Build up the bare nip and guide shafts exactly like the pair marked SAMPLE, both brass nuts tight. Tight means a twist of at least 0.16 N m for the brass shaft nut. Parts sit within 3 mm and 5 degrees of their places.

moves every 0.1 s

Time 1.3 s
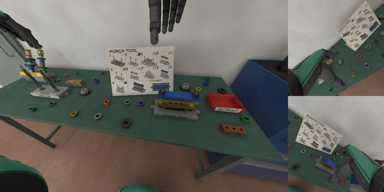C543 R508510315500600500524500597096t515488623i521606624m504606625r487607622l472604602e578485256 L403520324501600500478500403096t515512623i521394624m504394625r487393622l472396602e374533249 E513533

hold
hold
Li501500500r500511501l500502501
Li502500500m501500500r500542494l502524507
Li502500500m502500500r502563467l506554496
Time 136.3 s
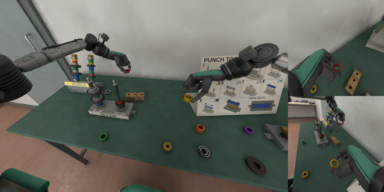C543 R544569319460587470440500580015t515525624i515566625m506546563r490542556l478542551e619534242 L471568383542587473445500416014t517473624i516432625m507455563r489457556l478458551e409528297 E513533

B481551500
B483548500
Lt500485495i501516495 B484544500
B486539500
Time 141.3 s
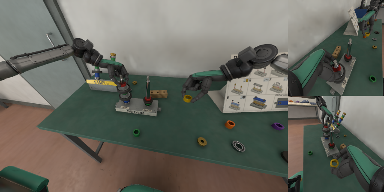C543 R544569319460587470441500580015t515526624i515567625m506546563r490543556l478542551e618535242 L471568348532587461422500437014t515474624i515433624m507455563r489457556l478458551e391528282 E513533

R477487505500506500500 L498501502t500496499i501504499
R466481508500509500500 L492498510t500501500i500499500
R460478510500511500500 L484495519500499500500t500501500i500499500
R456477511500512500500 L474494527500496500500t499501500i499498500
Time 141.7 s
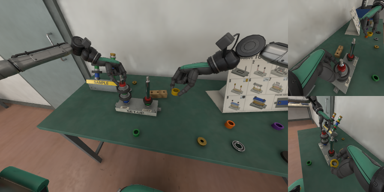C543 R531562323457587475450501587015t515526624i515567625m506546563r490543556l478542551e615531247 L467567352532587461423500437016t516475624i515432624m507455563r489457556l478458551e392528284 E513533

R456477512500512500500e483477521 L466496530500493500500t500505500i500495500m500501503r500501502l500501501
R456477512501513500500 L461500530500490500500t499511500i500488501m500502507r501503503l501502505
R456478513501514500500 L460503529500488500500t499515500i500484501m500502507r500502506l501501503
R456482516500513500500 L459504528500486500500t500515500i500485501m499500506r500501504l501501505e500500500
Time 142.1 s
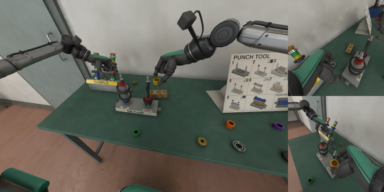C543 R510552329453587484469500595015t515526624i515567625m506546563r490543556l478542551e606521257 L450567366538586466433500425035t515488624i515417626m507457569r490460560l478460555e393529285 E513533

R456488520500511500500 L461504527501486500500m499499505l501501504e501498502
R456493524500508500500 L468504522501489500500r500500502
R457497526500506500500 L477503515500493500500r500500502l500500502
R458501527500505501500t500515496i503483495e457492524 L488502508500496501500m500500501r500500502l500500502
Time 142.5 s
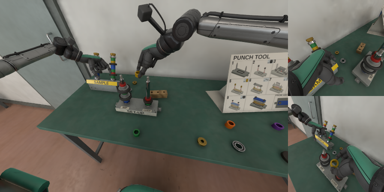C543 R492549340452587489479501598015t515526624i515567625m506546563r490543556l478542551e591515268 L438569375542586472445500417046t515495624i515412626m506456574r490460563l478461559e394529286 E513533

R460502527501505501500e458495520 Lr500500502
R467502522501504500500e463499516 Lr500500502
R477503516501503500500e473502511 Lr500500502
R488501509e486501505
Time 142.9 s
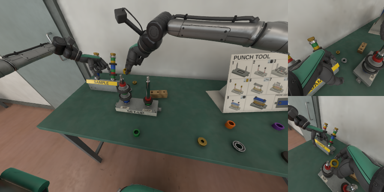C543 R480550348451587492483500599015t515526624i515567625m506546563r490543556l478542551e575514275 L438569375542587473445500416046t515495624i515412626m506456574r490460565l478461560e394529286 E513533

hold
R501500500
hold
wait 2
R501500500
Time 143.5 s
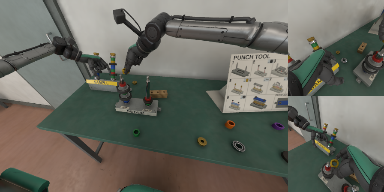C543 R479550349451587492484500599015t515526624i515567625m506546563r490543556l478542551e574514276 L438569375542587473445500416046t515495624i515412626m506456574r490460566l478461560e394529286 E513533

R502500500
hold
hold
hold
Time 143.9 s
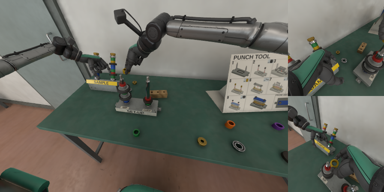C543 R479550349451587492484499599015t515526624i515567625m506546563r490543556l478542551e575514275 L438569375542587473445500416046t515495624i515412626m506456574r490460566l478461560e394529286 E513533

R489502499
R479505499499500500500
R479508499
R487510499
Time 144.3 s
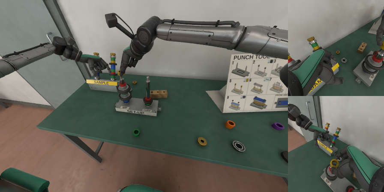C543 R472553348451587492484500599015t515526624i515567625m506546563r490543556l478542551e570515277 L438569375542587473445500416046t515495624i515412626m506456574r490460566l478461560e394529286 E513533

R495514499
R499517499
R500518499t502516496e500503501
R500518499
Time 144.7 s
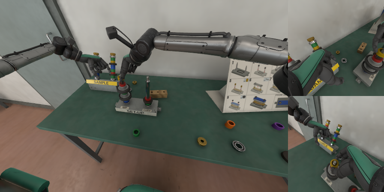C543 R471560348451587492484500599015t515526624i515567625m506546563r490543556l478542551e569517278 L438569375542587473445500416046t515495624i515412626m506456574r490460566l478461560e394529286 E513533

R500517500
R501515500
R500509500
hold
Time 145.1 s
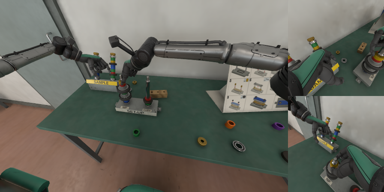C543 R472565348451587492484500599015t515526624i515566625m506546563r490543556l478542551e569519278 L438569375542587473445500416046t515495624i515412626m506456574r490460566l478461560e394529286 E513533

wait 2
Rt501508498i501492498
R503500500t500501500i500500501
R513497501t500499500i500501500
R523493502500501500500t500498500i500501500 L500499500
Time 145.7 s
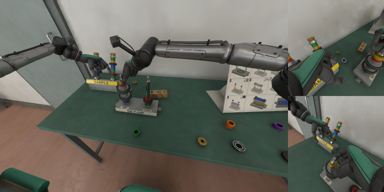C543 R474565348451587492484500599017t516525624i515568626m506546563r490543556l478542551e571519278 L438569375542587473445500416046t515495624i515412626m506456574r490460566l478461560e394529286 E513533

R525486496t500498500i500501499
R520482485500502500500t500493500i500508500m500499505r500500503l500499501
R511480471500503500500t500493500i500509500m500499506r500498506l501498505e520479487
R503483460500503500500m500500506r500499503l500498504e519475484
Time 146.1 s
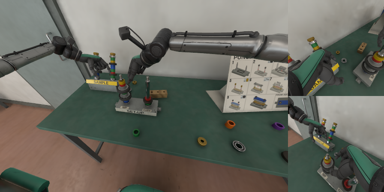C543 R482558343450586494487500599025t516519624i515574625m506544567r490543559l478541552e580514273 L438568375542587473445500416046t515495624i515412626m506456574r490460566l478461560e394529286 E513533

R502496454m500500506r500498505l501499506
R504510454m500499505r500499504
R506527458499498500500m500499504r500499504l501499504
R507535464499497500500l500500502
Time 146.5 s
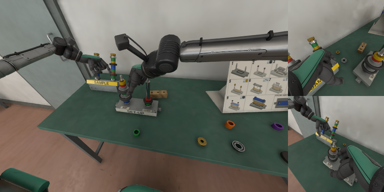C543 R483560327450586495489499599028t516517624i515577625m506544573r490541564l479539558e588511269 L438569375542587473445500416046t515495624i515412626m506456574r490460566l478461560e394530286 E513533

R506541469r500500502l500500501e513514497
R506542471e510517499
R506543472500499499500e510520500
R505544474e507525502
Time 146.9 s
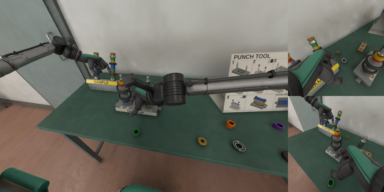C543 R485576313450586493486500599028t516517624i515577625m506544574r490541566l479539559e593518267 L438569375542587473445500416046t515495624i515412626m506456574r490460566l478461560e394529286 E513533

R505545476500499500500e506529502
R505544478e506531501
R503536484500499500500
R501527491
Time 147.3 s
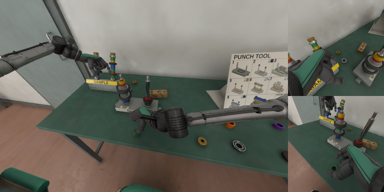C543 R487596303450587492485500599028t516517624i515577625m506544574r490541566l479539559e596530268 L438568375542587473445500416046t515495624i515412626m506456574r490460566l478461560e394529286 E513533

R501515497
hold
hold
hold
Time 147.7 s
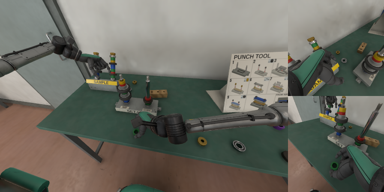C543 R488600302451587492484500599028t516517624i515577625m506544574r490541566l479539559e596533268 L438568375542587473445500416046t515495624i515412626m506456574r490460566l478461560e394529286 E513533

R500507501t500505500i500495500
R500514502
R501516501t499504500i499495500
R501512500t499503500i499495500
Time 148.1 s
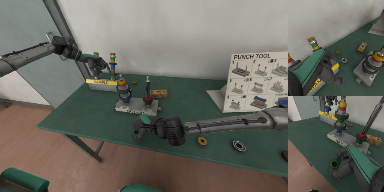C543 R488605302451587492484500599021t515521624i515572625m506544574r490541566l479539559e595536268 L438568375542587473445500416046t515495624i515412626m506456574r490460566l478461560e394529286 E513533

R500506500t500503500i500495500
Rt500503500i500495500e498498501
Rt500503500i500495500
R500500499t500504500i500495500
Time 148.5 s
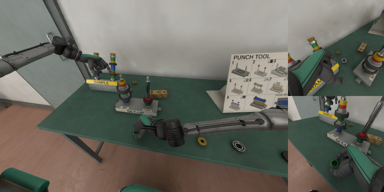C543 R488607303451587492484500599017t515524624i515567626m507544574r490541566l479539559e595537268 L438569375542587473445500416046t515495624i515412626m506456574r490460566l478461560e394529286 E513533

Ri501496499
Rt501510498i502490497m500500498r500500497l500500498
Rt501516496i502484495m500500497
R500498500t501517495i502484495m500500497r500500497l501500497
R502487502t501518495i502483495m500500497r500500497
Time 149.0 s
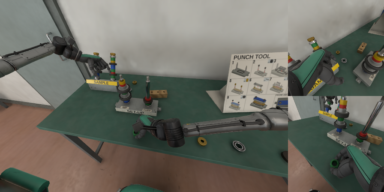C543 R488607302451587492484500599014t515525624i515566625m507544571r490541563l479539557e595537268 L438569375542587473445500416046t515495624i515412626m506456574r490460566l478461560e394529286 E513533

R505475506500501500500i503483495m500500497r500500497l501501498
R514470515500505500500t501517496m500500497r500500497l501500498e509476493
R523472525500509500500m500500497r500500497l500500498e512476490
R529471530500511500500
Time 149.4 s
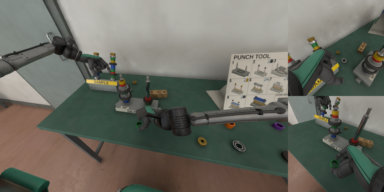C543 R493596309450587496491500600014t515526624i515566625m507544568r490540560l479540554e599529266 L438569375542587473445500416046t515495624i515412626m506456574r490460566l478461560e394529286 E513533

R530469530500510500500m500500497r500501497l500500498
R530465528500501500500
R528462526500492499500t502517496m500500497l500501498
R526457523500488500500m500501498r499501499e509468480 Le500501500
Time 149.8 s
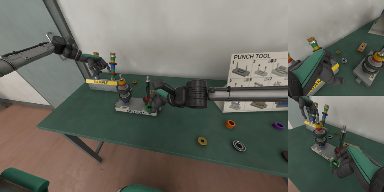C543 R506581320450587497494500600014t515526624i515566625m507544564r490541557l479540552e604519258 L438568375542587473445500416046t515495624i515412626m506456574r490460566l478461560e394529286 E513533

R524455521500488500500e507477483
R520454523500487500500
R514454525500487500500t502517495r500501499l500501499
R505457529500494500500
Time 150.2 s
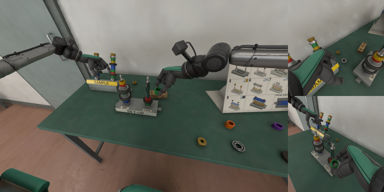C543 R515563331452587488477500597015t515526624i515566625m507545563r490542556l478541551e606514255 L438569375542587473445500416046t515495624i515412626m506456574r490460566l478461560e394530286 E513533

R496462532500502500500e481489515
R489473528500507500500
R488483521500508500500
R493492512
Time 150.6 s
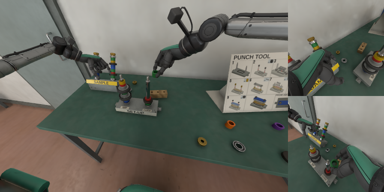C543 R512550342451587491483500598015t515526624i515566625m507545563r490543556l478542551e599509260 L438569375542587473445500416046t515495624i515412626m506456574r490460566l478461560e394530286 E513533

R498497504
hold
hold
R489501498
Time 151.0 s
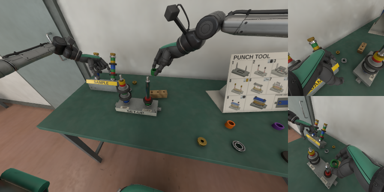C543 R511550343451587492484500599015t515526624i515566625m507545563r490543556l478542551e597509261 L438569375542587473445500416046t515495624i515412626m506456574r490460566l478461560e394530286 E513533

R479503496500501500500
R480506496
R488509498
R495514499e496500503
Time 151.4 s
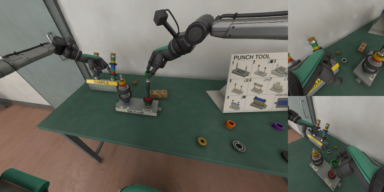C543 R504552342451587492485500599015t515526624i515566625m507545563r490543556l478542551e594508263 L438569375542587473445500416046t515495624i515412626m506456574r490460566l478461560e394530286 E513533

R499518500
R500519500
R500521499
R500530499
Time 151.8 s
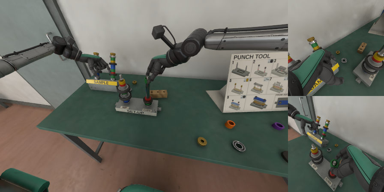C543 R503560342451587492485500599015t515526624i515566625m507545563r490543556l478542551e594510264 L438569375542587473445500416046t515495624i515412626m506456574r490460566l478461560e394530286 E513533

R500542500e499512506
R500549500e498513506
R500546500e496515508
R500535500e497512506
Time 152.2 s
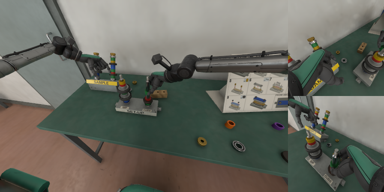C543 R503579342451587492484500599015t515526624i515566625m507545563r490543556l478542551e593516267 L438569375542587473445500416046t515495624i515412626m506456574r490460566l478461560e394530286 E513533

R500521500e498506503
R500508500
R500502500
hold
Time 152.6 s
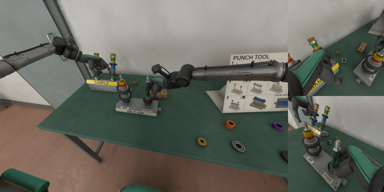C543 R504585342451587492485500599015t515525624i515566625m507545563r490543556l478542551e592518268 L438569375542587473445500416046t515495624i515412626m506456574r490460566l478461560e394530286 E513533

hold
hold
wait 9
Rt502516496i502484496
Rt501508498i501492498
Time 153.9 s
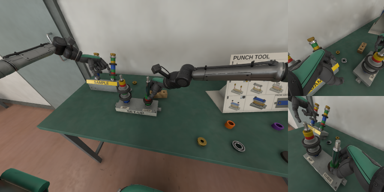C543 R503585342451587492485500599015t516525624i515566625m507545563r490543556l478542551e592518268 L438569375542587473445500416046t515495624i515412626m506456574r490460566l478461560e394530286 E513533

R503500501t499500500i500500499
R515496502t500499500i500501500
R530491504t500499500i500502500
R544486503t500498500i500502500
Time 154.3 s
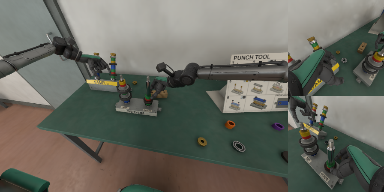C543 R510583343451587492485500599017t516524624i515567625m507545563r490543556l478542551e596518265 L438569375542587473445500416046t515495624i515412626m506456574r490460566l478461560e394530286 E513533

R552484499t499493500i500508500m500499505r500500503l500499504e531503474
R554482496t499488500i500513500m500498507r500499504l500499503
R554481495500500500500t500488500i500514500m500498507r500498507l501498505
R554482495500501500500t500492500m499500506r500499504l500500503
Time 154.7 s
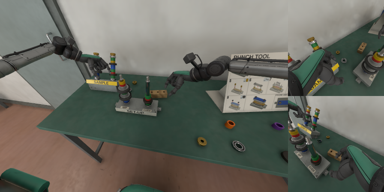C543 R529577342451587493485500599030t515515624i515578625m507543569r490542559l478540554e609521254 L438569375542587473445500416046t515495624i515412626m506456574r490460566l478461560e394530286 E513533

R554483494r500501503l500500503
R554483494m500501503r500500502l500500502e519506472
R554482495500500500500r500500502e515503475
R554482495l501500501e513504476
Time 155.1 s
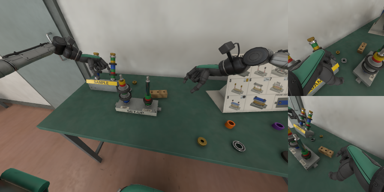C543 R554568340450587493486500599039t515509624i515584625m506544574r490541564l478540558e617523242 L438569375542587473445500416046t515495624i515412626m506456574r490460566l478461560e394530286 E513533

R554483495r500499501l501500501e510504480
R554482495500501500500r500499501e508503483
R554482495r500499501l500499501e506500486
R554483494
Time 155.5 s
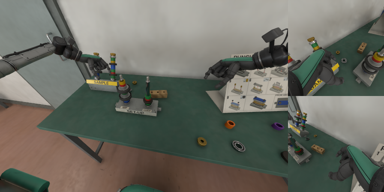C543 R577561337450586494487500599039t515509624i515584625m506544574r490540565l479539559e621525234 L438569375542587473445500416046t515495624i515412626m506456574r490460566l478461560e394530286 E513533

R554482495
R554482495500501500500
R552483495
R543486496
